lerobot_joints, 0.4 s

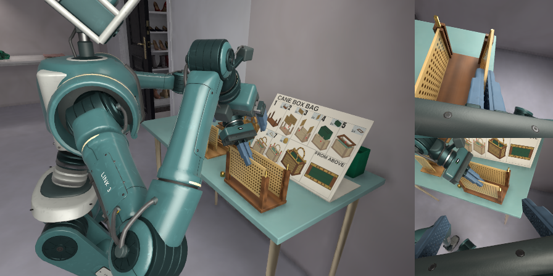R joints 26 66 21 132 -76 96 4, 352 -277 1121, 50 50 -71, 71 -70 1, 110. L joints 83 16 -92 92 -96 41 -2, 471 -136 923, 15 -69 -71, -98 -21 0, 3. Torso joints 358. Base. Camera 107 -795 1321, 29 87 -40, 95 -31 2
{"right_j1.pos": 26.1, "right_j2.pos": 65.6, "right_j3.pos": 21.4, "right_j4.pos": 132.1, "right_j5.pos": -76.5, "right_j6.pos": 96.4, "right_j7.pos": 3.8, "right_grip.pos": 100, "left_j1.pos": 82.6, "left_j2.pos": 15.9, "left_j3.pos": -92.3, "left_j4.pos": 92.1, "left_j5.pos": -96.0, "left_j6.pos": 40.8, "left_j7.pos": -2.0, "left_grip.pos": 3, "t1.pos": 358.3, "forward.pos": 0.0, "left.pos": 0.0, "turn_left.pos": 0.0}

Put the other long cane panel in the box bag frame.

{"right_j1.pos": 25.9, "right_j2.pos": 65.5, "right_j3.pos": 21.6, "right_j4.pos": 132.2, "right_j5.pos": -76.6, "right_j6.pos": 96.4, "right_j7.pos": 3.7, "right_grip.pos": 100, "left_j1.pos": 80.6, "left_j2.pos": 15.6, "left_j3.pos": -94.8, "left_j4.pos": 91.0, "left_j5.pos": -97.8, "left_j6.pos": 37.9, "left_j7.pos": -2.3, "left_grip.pos": 0, "t1.pos": 359.0, "forward.pos": 0.0, "left.pos": -0.2, "turn_left.pos": 0.0}
